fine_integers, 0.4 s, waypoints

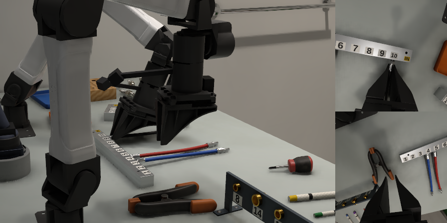R 266 -210 920, -2 0 -100, 8 100 0, 21. L 263 92 822, -38 2 -93, -10 99 7, 10. Camera -97 -1124 1278, 36 88 -30, 93 -37 2
26640,-20964,91952,-1177,-31200,-1,2092,26311,9249,82230,1576,-27513,-631,1019

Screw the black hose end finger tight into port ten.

26637,-20976,91951,-1178,-31198,-1,2101,26259,9720,82094,-117,-26719,8501,19
